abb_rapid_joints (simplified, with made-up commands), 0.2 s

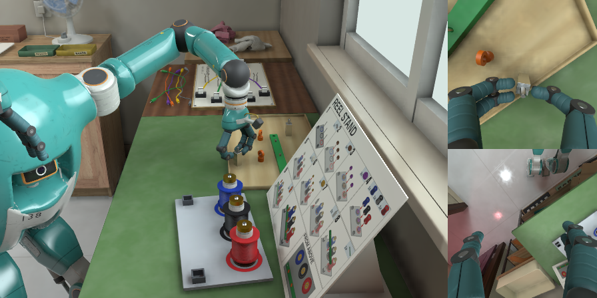R joints 163 85 -84 111 132 -111 -23, 379 -223 280, 0 0 -100, 0 100 0, 126, tips 0 -75 146, 12 74 147, -12 74 147. L joints 106 112 -73 119 -76 82 -66, 424 404 28, 0 -1 -100, -16 -99 1, 23, tips 0 21 128, 12 -19 129, -12 -19 129. Torso joints 292. Base. Camera 1009 -551 628, -49 74 -46, 84 54 -2
T_ROB_R: MoveAbsJ [163.3,85.4,-83.5,111.2,131.8,-110.6,-22.7], v10, fine, tool0;
T_ROB_R: g_MoveTo 126.1;
T_ROB_R: Set_thumb [0.0,-74.9,145.6];
T_ROB_R: Set_index [11.5,73.6,146.7];
T_ROB_R: Set_middle [-11.5,73.6,146.7];
T_ROB_L: MoveAbsJ [106.1,112.1,-73.4,119.0,-76.0,81.7,-66.2], v10, fine, tool0;
T_ROB_L: g_MoveTo 22.9;
T_ROB_L: Set_thumb [0.0,21.4,127.8];
T_ROB_L: Set_index [11.5,-18.5,129.3];
T_ROB_L: Set_middle [-11.5,-18.7,129.3];
Set_torso [292.1];
Set_base [0.0,0.0,0.0];

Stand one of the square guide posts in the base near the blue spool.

T_ROB_L: MoveAbsJ [106.1,112.2,-73.3,119.1,-76.1,81.6,-66.2], v10, fine, tool0;
T_ROB_L: g_MoveTo 25.6;
T_ROB_L: Set_thumb [0.0,21.8,128.9];
T_ROB_L: Set_index [11.5,-21.1,130.4];
T_ROB_L: Set_middle [-11.5,-21.2,130.4];
